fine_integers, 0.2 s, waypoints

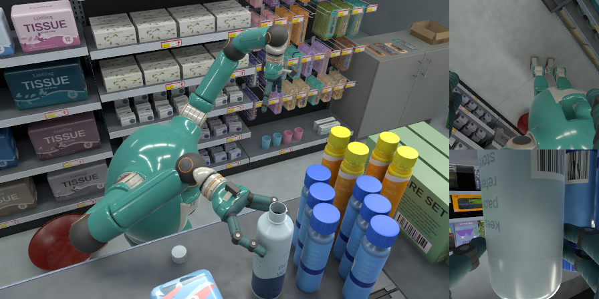R 552 -419 1472, 94 -30 -18, 30 95 -1, 73, tips 0 -47 146, 12 43 146, -12 42 146. L 345 242 1370, 0 0 -100, 0 -100 0, 126, tips 0 75 145, 12 -74 147, -12 -74 147. Camera 641 -889 2078, -30 71 -64, 92 39 1
55191,-41909,147156,2645,17364,-2332,7275,0,-4719,14575,1152,4310,14639,-1151,4222,14639,34515,24202,136983,31412,4,16,12610,0,7515,14544,1152,-7410,14652,-1151,-7410,14652

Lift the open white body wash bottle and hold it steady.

55180,-41926,147145,2657,17352,-2332,7017,0,-4419,14575,1151,4365,14639,-1152,4122,14639,34515,24175,136970,31413,5,7,12610,0,7515,14544,1152,-7410,14652,-1151,-7410,14652
